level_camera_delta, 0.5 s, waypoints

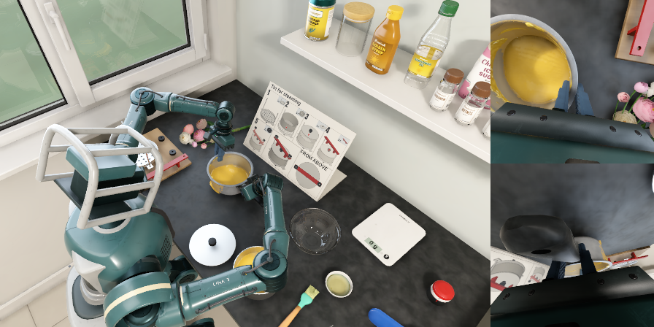R 17 1022 779, -34 81 49, -83 -2 -56, 25. L -99 1018 946, -17 97 -17, -60 4 80, 13. Base. Camera 1091, 1 75 67, 100 -1 0

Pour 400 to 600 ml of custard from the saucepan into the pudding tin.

R501503499500499500475 L500504500500500501487 B500500500
